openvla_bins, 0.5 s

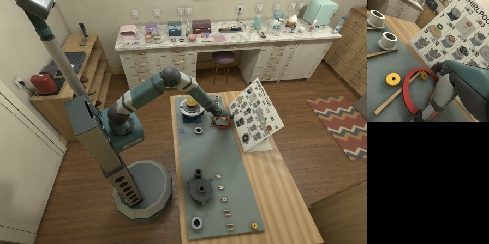R 276 -7 1305, 2 62 78, 96 -23 15, 96, tips 16 -26 115, 21 120 115, 4 121 117. Base. Camera 1921, 0 -63 -78

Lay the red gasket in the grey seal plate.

128 129 130 128 128 128 255 128 130 130 128 124 131 128 123 131 128 128 128
